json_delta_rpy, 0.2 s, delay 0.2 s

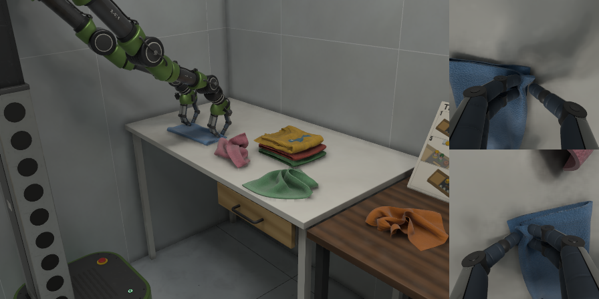R 668 -116 803, -5 6 -100, -100 6 5, 11, tips 0 -15 145, 12 13 146, -12 13 146. L 664 99 802, -5 -7 -100, 99 9 -6, 12, tips 0 15 145, 12 -14 146, -12 -13 146. Base. Camera -423 -1563 1479, 56 73 -38, 78 -63 -5

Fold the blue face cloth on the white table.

{"right": {"position": {"x": 1.8, "y": 0.1, "z": 0.9}, "rotation": {"roll": 0.0, "pitch": -1.4, "yaw": -0.1}, "grip": 0.26, "thumb": {"thumb_x": 0.0, "thumb_y": -1.3, "thumb_z": -0.1}, "index": {"index_x": 0.0, "index_y": 4.5, "index_z": -0.3}, "middle": {"middle_x": 0.0, "middle_y": 5.0, "middle_z": -0.3}}, "left": {"position": {"x": 2.4, "y": 0.5, "z": 0.9}, "rotation": {"roll": 0.0, "pitch": -1.3, "yaw": 0.0}, "grip": 0.27, "thumb": {"thumb_x": 0.0, "thumb_y": 2.7, "thumb_z": -0.1}, "index": {"index_x": 0.0, "index_y": -4.9, "index_z": -0.2}, "middle": {"middle_x": 0.0, "middle_y": -5.0, "middle_z": -0.2}}}
